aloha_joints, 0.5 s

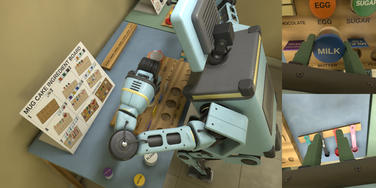R joints 123 79 -62 127 -73 112 -132, 369 -371 144, 1 -1 -100, 6 -100 1, 26. L joints 132 40 -77 129 108 -100 76, 365 141 120, -1 0 -100, -27 -96 0, 48. Torso joints 322. Base. Camera 184 673 941, 22 -54 -81, -93 -37 -1
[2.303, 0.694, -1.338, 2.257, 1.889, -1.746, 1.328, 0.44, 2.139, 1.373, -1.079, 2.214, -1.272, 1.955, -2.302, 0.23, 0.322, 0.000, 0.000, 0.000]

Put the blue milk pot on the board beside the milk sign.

[2.299, 0.701, -1.338, 2.257, 1.885, -1.746, 1.321, 0.35, 2.139, 1.364, -1.081, 2.211, -1.274, 1.956, -2.297, 0.23, 0.322, -0.079, -0.064, 0.002]
